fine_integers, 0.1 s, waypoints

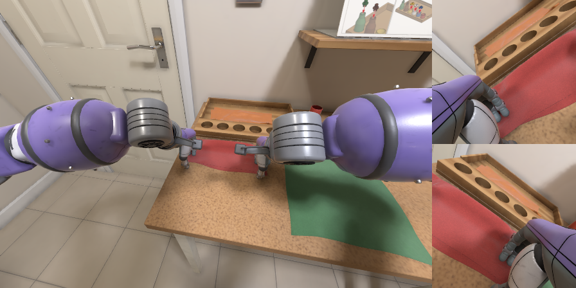R 510 -73 16, 0 0 -100, 100 -3 0, 37, tips 15 21 125, 21 73 125, 4 74 125, -12 73 122. L 516 137 16, 0 1 -100, -100 3 0, 38, tips 15 -21 124, 21 -74 126, 4 -74 126, -13 -73 122. Base. Head 8 42. Camera 214 12 360, 74 10 -67, 14 -99 0
50958,-7328,1568,22525,21896,1,3729,1509,2106,12452,2080,7268,12549,448,7401,12547,-1242,7302,12178,51596,13678,1599,-21827,22534,44,3811,1506,-2076,12447,2131,-7406,12595,377,-7369,12575,-1271,-7329,12180,0,0,0,1394,7336

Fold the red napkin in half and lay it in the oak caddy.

49861,-7357,1319,22571,21932,-76,3657,1534,2087,12424,2084,7224,12503,359,7222,12492,-1245,7293,12180,50524,13626,1392,-21883,22587,-42,3665,1533,-2067,12438,2129,-7231,12494,377,-7177,12510,-1274,-7341,12180,39,-16,-1,1362,7442
